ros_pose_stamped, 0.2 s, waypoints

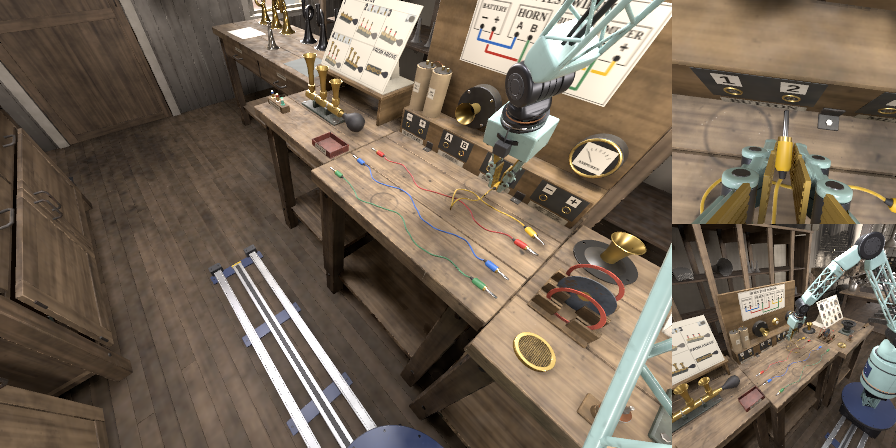R 826 25 72, 29 -18 -94, -52 -85 0, 16. Camera 52 239 603, 61 25 -75, 37 -93 0
pose: {position: {x: 0.8260, y: 0.0245, z: 0.0724}, orientation: {x: 0.948, y: -0.266, z: 0.166, w: 0.046}}
gripper: {position: 0.0155}

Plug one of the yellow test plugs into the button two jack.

pose: {position: {x: 0.8333, y: 0.0198, z: 0.0718}, orientation: {x: 0.943, y: -0.286, z: 0.160, w: 0.051}}
gripper: {position: 0.0001}
